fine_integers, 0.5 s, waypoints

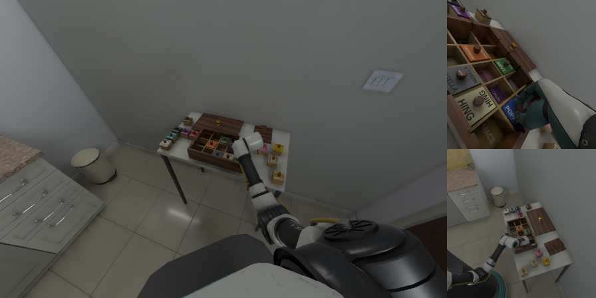R 558 -328 71, 7 -4 -100, 95 -29 8, 9, tips 15 34 124, 24 58 125, 6 58 124, -10 43 56, -22 42 51. Base. Camera 66 -32 699, 63 -23 -74, -35 -94 0
55835,-32753,7055,24661,18275,472,931,1460,3382,12383,2356,5819,12461,623,5808,12436,-1002,4281,5597,-2230,4221,5108,0,0,0

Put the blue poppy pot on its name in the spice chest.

55758,-32683,7057,24665,18280,476,1334,1457,3206,12376,2351,6055,12484,625,6058,12445,-1027,4253,5616,-2141,4145,5192,-5,9,0
